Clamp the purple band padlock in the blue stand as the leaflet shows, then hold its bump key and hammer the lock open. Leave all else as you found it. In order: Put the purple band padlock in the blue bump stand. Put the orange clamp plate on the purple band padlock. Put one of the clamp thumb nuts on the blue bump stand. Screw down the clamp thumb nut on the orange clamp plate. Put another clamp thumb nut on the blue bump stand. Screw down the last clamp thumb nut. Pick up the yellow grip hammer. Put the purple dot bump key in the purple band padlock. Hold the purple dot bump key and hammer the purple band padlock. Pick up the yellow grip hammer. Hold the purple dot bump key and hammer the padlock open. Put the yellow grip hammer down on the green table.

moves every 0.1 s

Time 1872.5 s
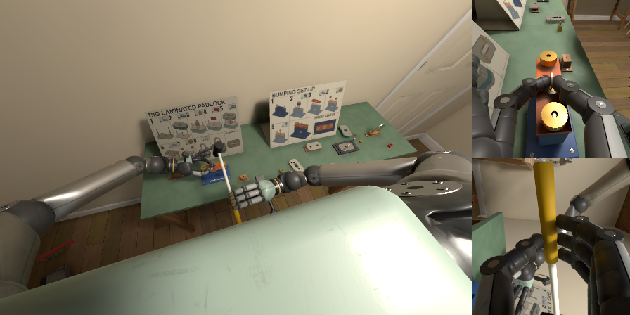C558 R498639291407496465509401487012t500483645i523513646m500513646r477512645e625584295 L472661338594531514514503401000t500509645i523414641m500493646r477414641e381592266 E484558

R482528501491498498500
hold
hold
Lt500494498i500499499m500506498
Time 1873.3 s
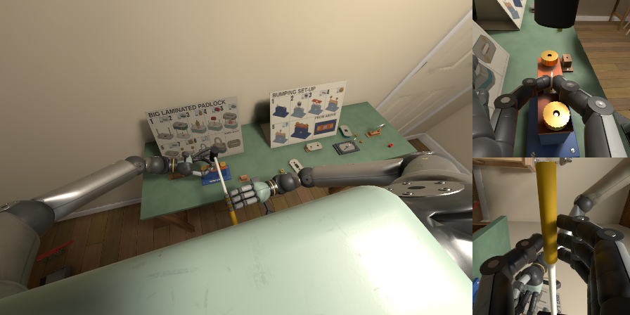C558 R497638290407497464509401487012t500483645i523513646m500513646r477512646e622589295 L472661337594531514513503401000t500509645i523414641m500493646r477414641e382592265 E484558

R493453490516501504500
R474454490515501505500
R475475493
R491505497499500500500
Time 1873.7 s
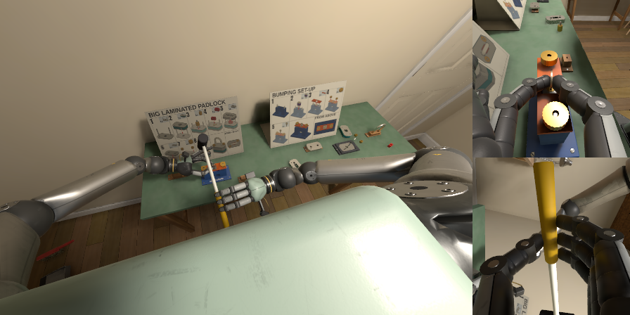C558 R489625287406498465513405471011t500483645i523513646m500513646r477513646e624584297 L472661338594531514514503401000t500509645i523414640m500493647r477414641e382592265 E484558

R509542505487499496500
R521572512477497492500
R526587514472496490500e475532505
R525566512479497493500
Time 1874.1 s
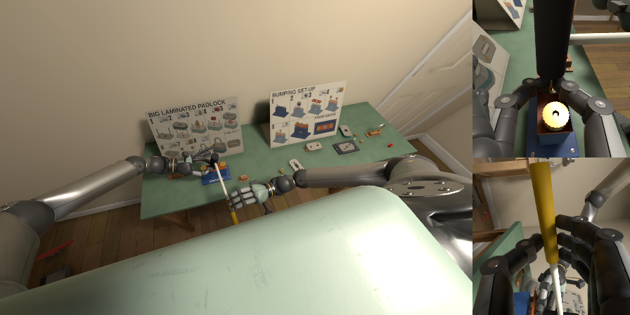C558 R498655292408496461502400505012t500483645i523510645m500513646r477516647e617594297 L472660338594531514514503401000t500509645i523414640m500493647r477414641e381592265 E484558

R519496504502500500500t500522490i500490496r500489496
R516436495521503506500i500496499r500482493
R512416491526504508500i500494498r500485494
R493463492511501503500i500488495r500491497
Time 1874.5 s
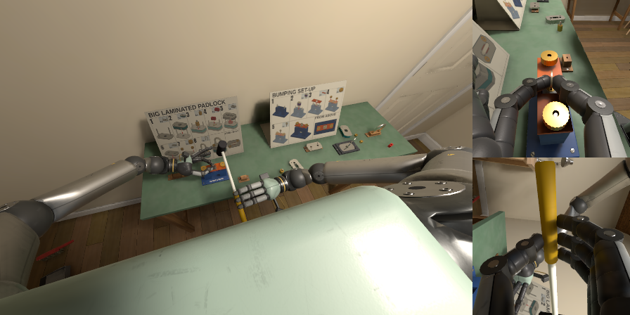C558 R503633291407499464509402481012t500483645i523513646m500513646r477513646e627581294 L472660338594531514514503401000t500509645i523414640m500493647r477414641e381592265 E484558

R472525496492498498500
R473534500489498497500
R487514500
hold
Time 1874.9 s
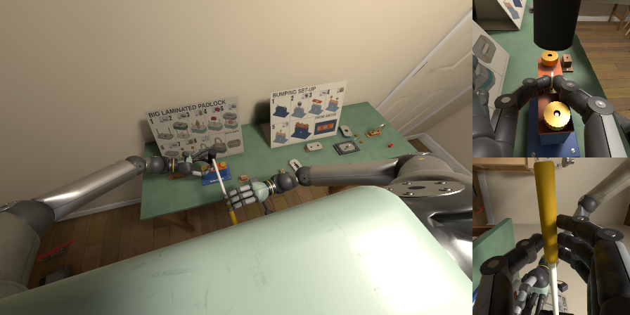C558 R495643290407498462506400492012t500483645i523513646m500513646r477513646e621590296 L472660337594531514513503401000t500509646i523414640m500494647r477414641e382592264 E484558

hold
hold
hold
R503479497506502502500
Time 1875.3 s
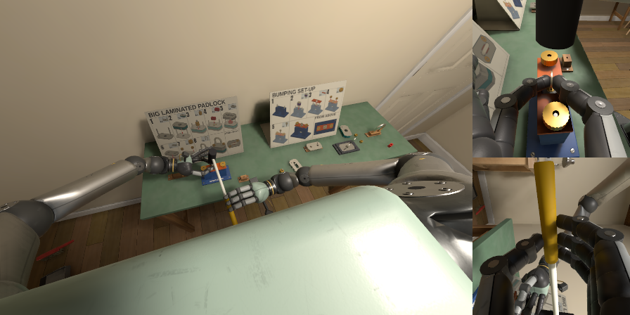C558 R495642290407498463506401491012t500483645i523513646m500513646r477513646e620590296 L472660338594531514514503401000t500509645i523414640m500493647r477414641e382592265 E484558

R504459493512504504500
R491452490515503505500
R476457490514502505500e500493506
R480479495507501503500
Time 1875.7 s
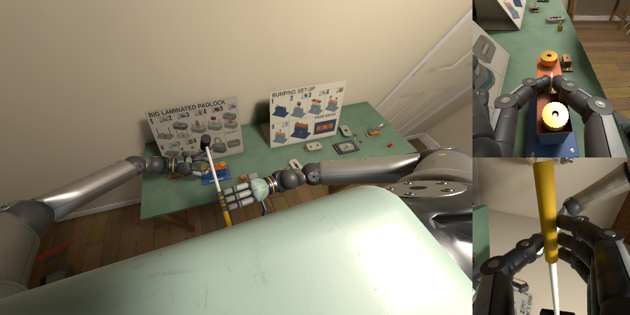C558 R490624287406498466512405472012t500483645i523513646m500513646r477513646e625583296 L472661338594531514514503401000t500509645i523414640m500493647r477414641e381592265 E484558

R495512500497500499500i500489496r500489495
R512550506485498495500
R521578511475496492500
R525591515470495490500
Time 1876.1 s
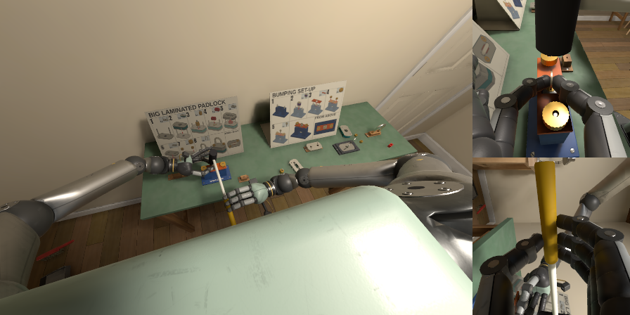C558 R496648291407498463503400499012t500483645i523514646m500513646r477512646e620591296 L472661338594531514514503401000t500509645i523414640m500493647r477414641e381592265 E484558

R521548510484498494500
R517476500508501502500i500492497r500486495
R513421492525504507500t500521490i500497499r500481493
R504430491522504507500i500491496r500488495e529455494
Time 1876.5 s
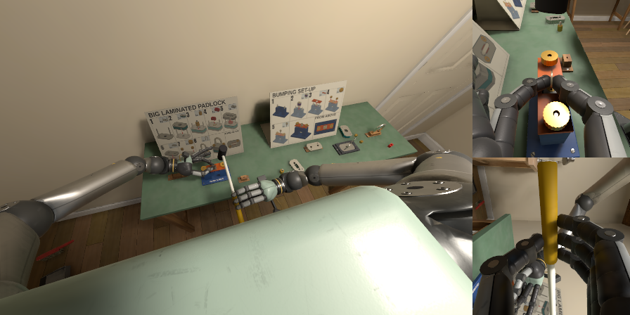C558 R502636291406499465507401485012t500483645i523514646m500513646r477512646e625584294 L472661337594531514514503401000t500509645i523414640m500493647r477414641e381592265 E484558

R485492494503500501500i500487495r500491497
R474534499489498497500
R481529501i500489496r500489496
R494509500497500499500
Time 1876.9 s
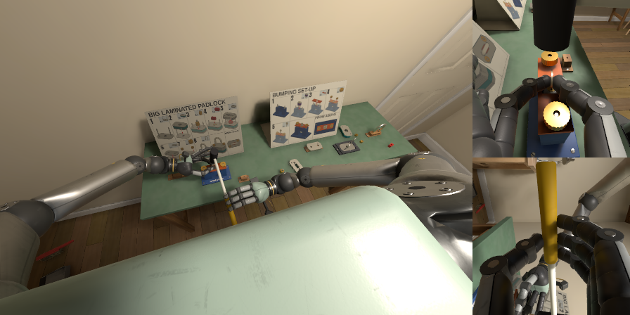C558 R495643290407498464505400493012t500483645i523514646m500513646r477512646e621590296 L472660337594531514513503401000t500509646i523414640m500494647r477414641e382592264 E484558

hold
R501499497501500500500
L500500499
L500501500500501500500
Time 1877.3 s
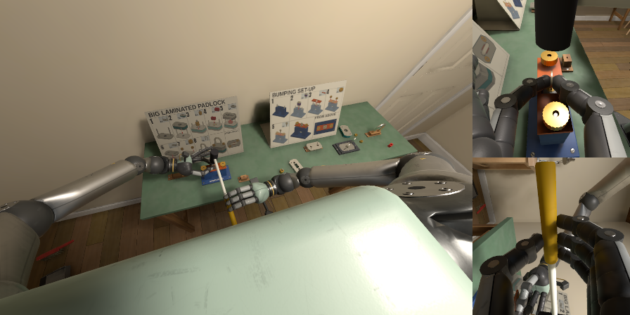C558 R495643290407498464505400493012t500483645i523514646m500513646r477512646e621590296 L472660338594531514513503401000t500509645i523414640m500493647r477414641e381592265 E484558

L500502499500502500500
L500501499
hold
hold
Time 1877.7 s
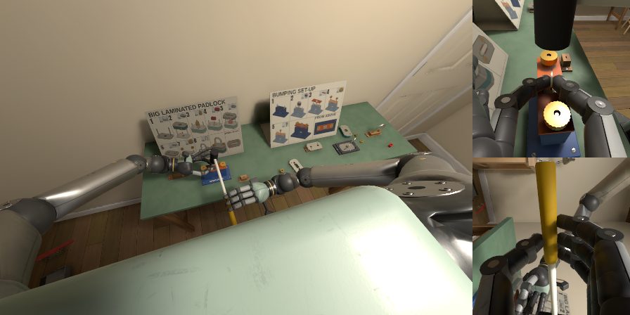C558 R495643290407498464504400493012t500483645i523514646m500513646r477512646e621590296 L472661338594531512512503401000t500509645i523414640m500493647r477414641e382592266 E484558

R505475496509500503500
R506449492517500507500
R488435490522502508500
R469440490520503507500
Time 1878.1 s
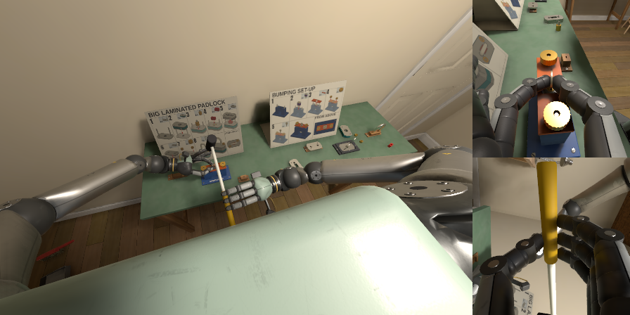C558 R492622288406499466513406469012t500483645i523514646m500513646r477512646e626581295 L472661338594531512512503401000t500509645i523414640m500493647r477414641e382592266 E484558

R477483494506501502500
R499538499488498496500
R516572506477496493500e483526503
R525584513473495492500e478529505
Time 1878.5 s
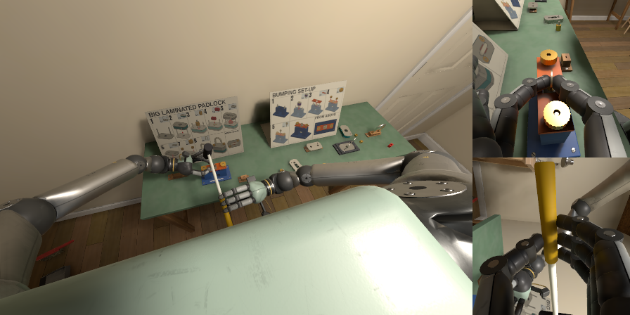C558 R493640289407498463507401489012t500483645i523513646m500513646r477512646e622588297 L472661338594531512512503401000t500509645i523414640m500493647r477414641e382592266 E484558

R528587516473495491500
R525553511484497494500
R520483502505501501500i500493497r500485494
R517430494522504506500i500497499r500480492
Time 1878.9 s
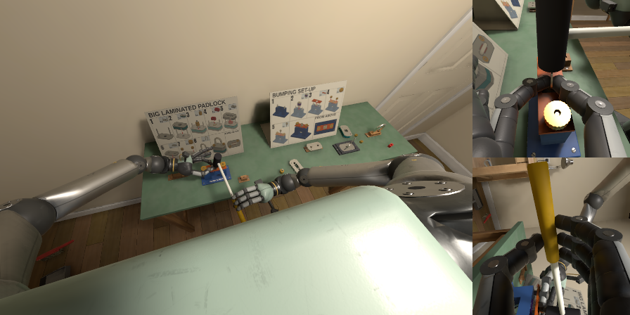C558 R503648292408497461505400498012t500483645i523514646m500513646r477512646e619593296 L472661337594531512512503401000t500509645i523414640m500493647r477414641e382592266 E484558

R509424490523504507500i500493497r500486494
R485476493507501502500i500487495r500492497
R466524498493499498500
R472528500492499498500i500489496r500489496
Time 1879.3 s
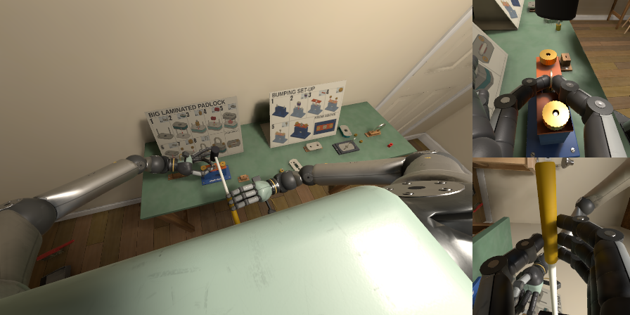C558 R496642291407497462507401491012t500483645i523514646m500513646r477513646e622588296 L472661338594531512512503401000t500508645i523414640m500493647r477414641e382592266 E484558

hold
R500500498
Lt500493497m500505498
hold
